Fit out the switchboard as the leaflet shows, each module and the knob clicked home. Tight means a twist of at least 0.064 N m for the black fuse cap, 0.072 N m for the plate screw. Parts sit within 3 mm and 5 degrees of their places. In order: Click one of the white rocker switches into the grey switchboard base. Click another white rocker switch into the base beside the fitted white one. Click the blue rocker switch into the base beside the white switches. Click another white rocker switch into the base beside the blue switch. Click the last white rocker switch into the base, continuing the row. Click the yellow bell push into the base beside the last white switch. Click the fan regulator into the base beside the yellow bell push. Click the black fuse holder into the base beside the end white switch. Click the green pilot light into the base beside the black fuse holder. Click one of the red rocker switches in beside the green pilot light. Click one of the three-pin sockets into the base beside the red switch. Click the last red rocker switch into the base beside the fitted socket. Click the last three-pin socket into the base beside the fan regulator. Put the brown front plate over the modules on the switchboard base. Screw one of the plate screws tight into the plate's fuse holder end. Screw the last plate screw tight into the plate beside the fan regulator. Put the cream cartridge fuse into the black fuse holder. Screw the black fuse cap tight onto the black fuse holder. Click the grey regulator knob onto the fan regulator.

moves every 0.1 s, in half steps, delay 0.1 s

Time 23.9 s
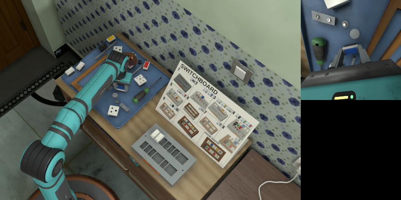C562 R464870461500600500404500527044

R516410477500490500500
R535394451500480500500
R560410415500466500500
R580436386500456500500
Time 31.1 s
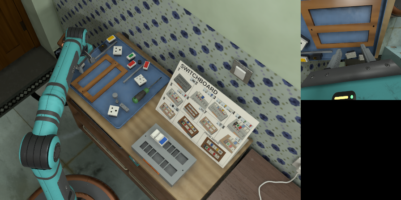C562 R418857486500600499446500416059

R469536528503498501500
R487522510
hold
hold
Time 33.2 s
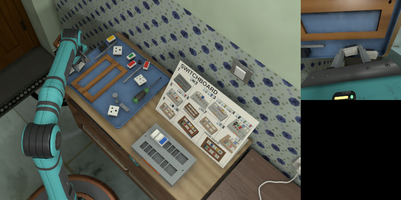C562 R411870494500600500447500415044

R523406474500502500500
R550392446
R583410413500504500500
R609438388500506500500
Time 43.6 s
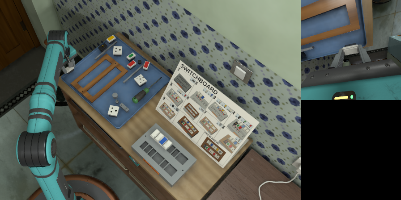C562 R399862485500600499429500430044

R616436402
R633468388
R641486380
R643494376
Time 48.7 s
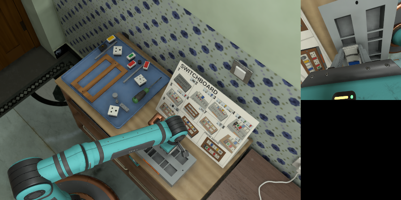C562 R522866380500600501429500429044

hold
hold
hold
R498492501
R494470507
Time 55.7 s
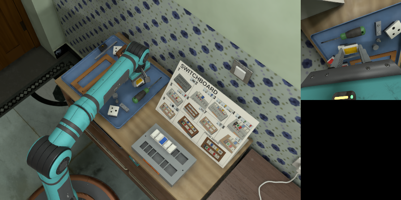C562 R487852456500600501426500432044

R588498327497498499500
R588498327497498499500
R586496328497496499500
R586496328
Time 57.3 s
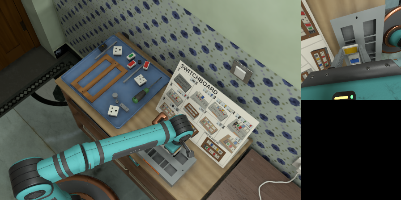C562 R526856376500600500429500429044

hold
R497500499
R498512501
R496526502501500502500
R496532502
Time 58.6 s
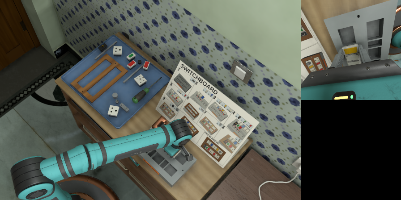C562 R526866376500600500429500429044

R499498498
R499494498
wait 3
R497494499500500500512
hold
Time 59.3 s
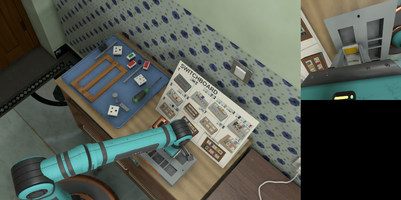C562 R526866376499600500429500429046

hold
hold
R498494501
R495472504
R489448514
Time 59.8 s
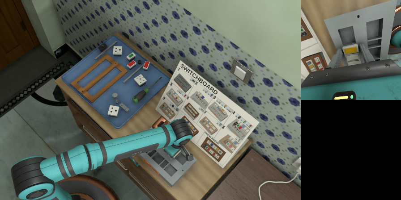C562 R526865376499600500429500429056

R472440544500502500500
R455448574500502500503
R449468585
R450482583500502500500
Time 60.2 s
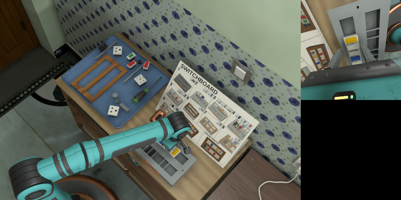C562 R523858383499600500429500430059

R454490576
R452494582502504499500
R441496602502506499500
R431498627
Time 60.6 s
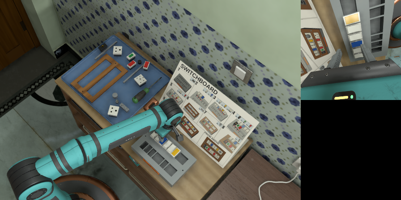C562 R516856395500600500428500431059

R422498646500506500500
R419498659500508500500
R421498667500508500500
R424498670503508501500
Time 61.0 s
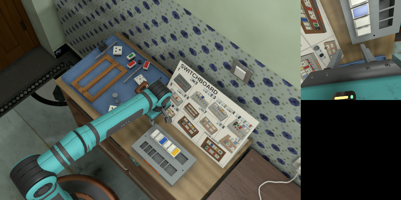C562 R506856416500600499426500433059

R430498673503508501500
R433500674503508501500
R438500676502508499500
R443500676
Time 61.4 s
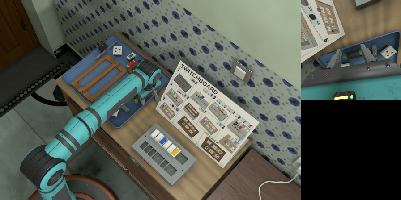C562 R496856442500600500423500437059

R447508668500506500500
R454516649
R465532611501504502500
R479540569
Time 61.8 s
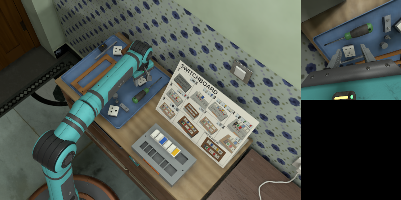C562 R488858466500600499421500439059

R489536534
hold
hold
hold
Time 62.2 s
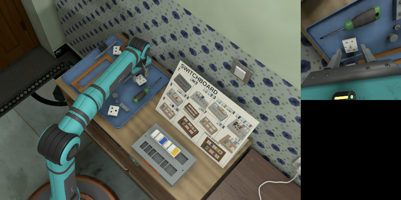C562 R487863473500600500420500439059

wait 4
R501498497
hold
hold
R501512497
R500526496
R500534496
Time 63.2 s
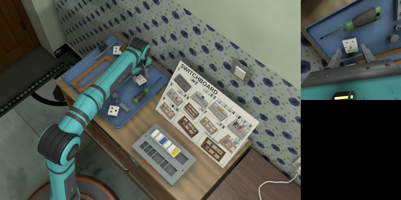C562 R487863473500600500420500439059

R501534497
R501524497
R499518498
hold
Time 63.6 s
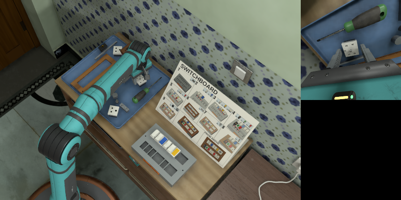C562 R487868473500600500420500439059

R499504498502500499460
R499500498502500499460
R499498498500500500460
R499498498500500500490
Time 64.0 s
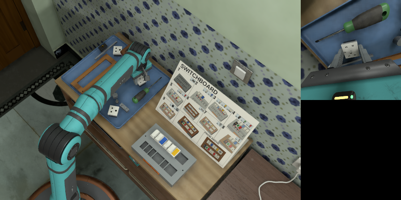C562 R487870473500600500420500439044

R500492500500500500490
R500470500500500500490
R502440495
R509410472
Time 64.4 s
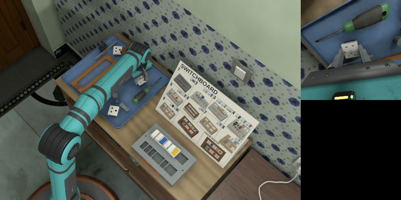C562 R487870473500600500420500439044

R516394444500498500500
R527408419
R530438407500496500500
R530468411
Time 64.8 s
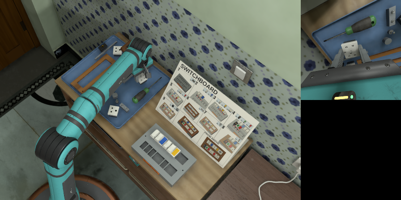C562 R489856467500600500421500439044

R527486419
R530492411500498500500
R536496393500496500500
R548498365500494500500
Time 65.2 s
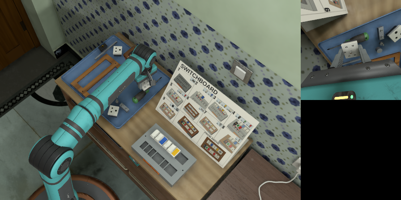C562 R493852456500600500422500438044

R558496345499494498500
R564498334499494498500
R569498329499494498500
R572498328499492498500
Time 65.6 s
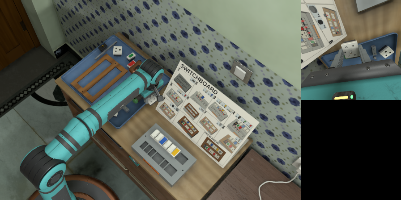C562 R501852434500600501423500436044

R575498329497492499500
R580498331497492499500
R584498333497494499500
R589498335497494499500
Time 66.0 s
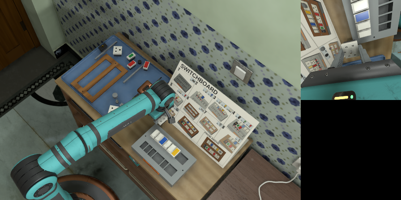C562 R512852408500600501426500433044

R590498337497494499500
R588502347
R579506362499496498500
R563514389
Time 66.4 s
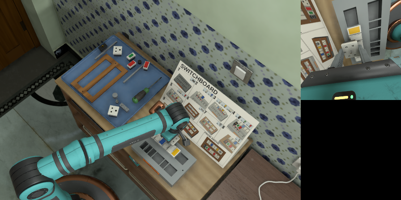C562 R525852384500600501428500430044

R544520420
R525518453498498501500
R511512477
hold
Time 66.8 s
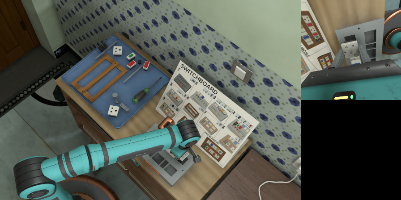C562 R532855371500600501429501430044

hold
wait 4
R496496502
hold
hold
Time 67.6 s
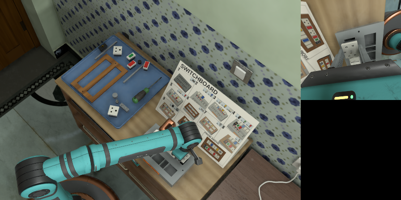C562 R534856369499600500429500429044

R496512500
R497526499500498500500
R497534499
R497532499
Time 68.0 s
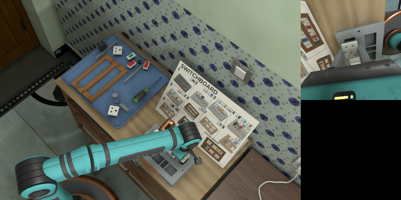C562 R533857369499600500430500429044

R497532499
R497536499
R497542499
R497546499
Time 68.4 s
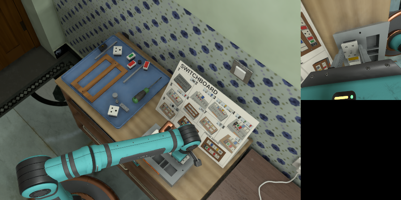C562 R533863369499600500430500429044

R497536499
R497524499
R497510499
R497498499
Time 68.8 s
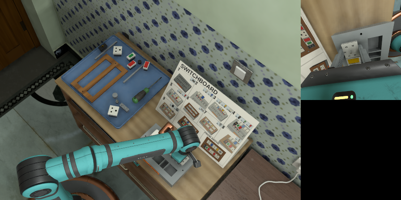C562 R534866369500600500430500429044

R497494499
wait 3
R497494499500500500512
hold
hold
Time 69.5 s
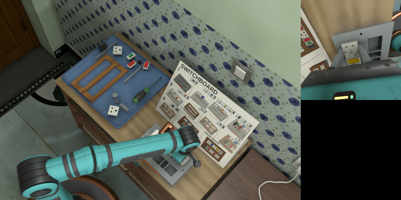C562 R534866369500600500430500429054

hold
R496494502
R494472505
R486448517
R463440553
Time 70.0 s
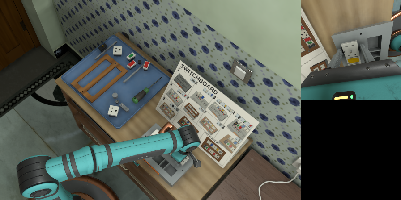C562 R533865369500600500430500429056

R435448594500500500503
R415466630
R402482649
R398492655
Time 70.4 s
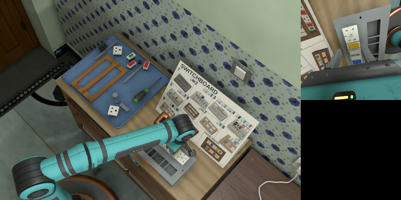C562 R527857380500600500430500429059

R395498659503502501500
R395498659
R393498660
R394498661
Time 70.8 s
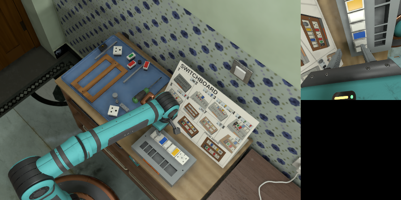C562 R512856403500600500429500429059

R394500661
R394500661500502500500
R394498661
R393498660
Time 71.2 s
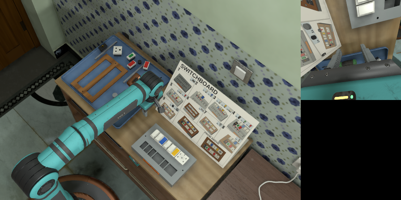C562 R497856427500600500429500429059

R396500661
R395500659
R396500661503502501500
R395500659
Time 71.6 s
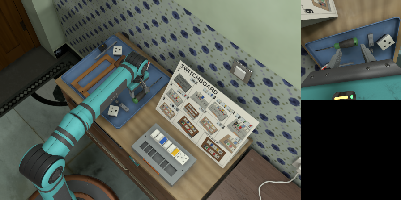C562 R483856451500600499429500430059

R396498661
R396498661
R396498661
R396500661
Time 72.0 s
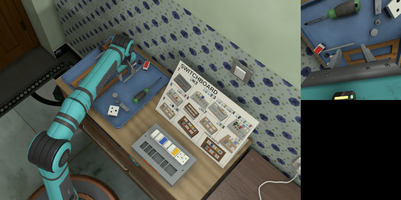C562 R468856475500600499428500431059

R396500661
R396500661501502502500
R397502658
R403508648
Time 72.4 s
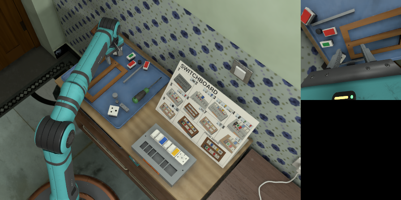C562 R453856499500600500428500431059

R414518632
R435532598
R458540561502500499500
R479534530
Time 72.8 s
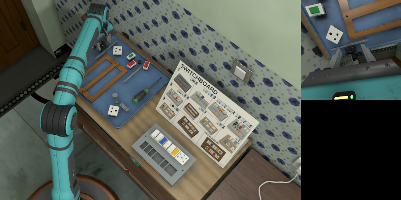C562 R439858520500600499427499431059

R492520510
hold
hold
hold
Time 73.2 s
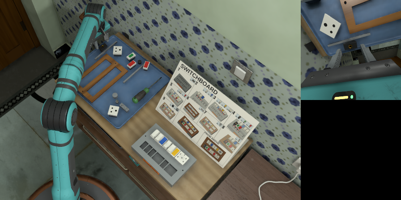C562 R437863524501600500427500431059

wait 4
R505496496
hold
hold
hold
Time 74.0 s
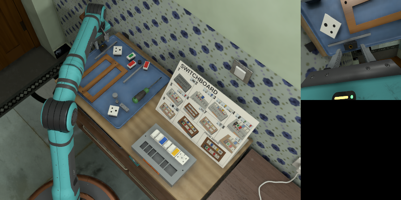C562 R437863524500600500427500431059

hold
R498512496500504500500
R498526496501506502500
R498536496
R501534497
